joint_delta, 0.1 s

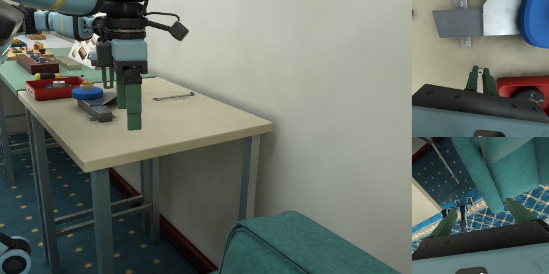R joints 21 117 21 118 118 -86 35, 394 -391 186, 0 0 -100, 0 -100 0, 110. L joints 131 78 -101 113 -88 89 124, 438 424 45, 0 0 -100, -100 0 0, 12. Torso joints 365. Base. Camera 304 -1033 380, 31 88 -35, 95 -32 3

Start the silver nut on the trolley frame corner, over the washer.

R501500500500501500500500 L553495523501540564504488 B500500500
